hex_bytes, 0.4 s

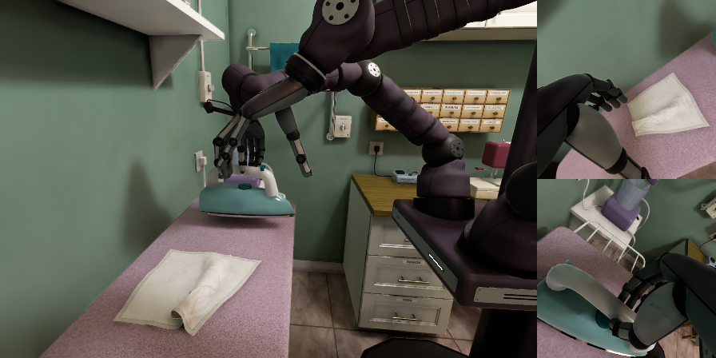R -69 212 813, -1 99 -12, 13 12 98, 23, tips 17 25 140, 21 63 141, 4 62 141, -12 59 135, -27 58 121. L -2 126 469, 0 100 0, 100 0 -8, 114, tips 15 24 137, 21 -109 141, 4 -109 141, -13 -110 136, -28 -111 118. Camera 1264, 0 29 96, 100 -1 0

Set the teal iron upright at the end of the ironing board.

8589AB7C87FE7F77D5EE38008008008008008008008008008008008008008008007FA8008018008007FF000800800800800800800800800800800800800800800800
